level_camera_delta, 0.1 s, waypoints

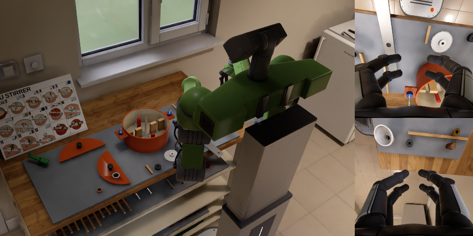R 353 1162 1609, 0 100 0, -66 0 75, 18, tips 18 -17 147, 18 17 146, -18 20 147, -18 -19 147. L 129 1231 1356, 0 100 0, -77 0 -64, 48, tips 18 32 131, 18 -32 131, -18 -32 131, -18 32 130. Base. Camera 1367, 4 65 76, 100 -7 0

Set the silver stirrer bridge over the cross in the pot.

R506502504499500500499i500500500m500500500r500500500 L505500504499501500501t500500500i500499500m500499500r500500500 B501436500
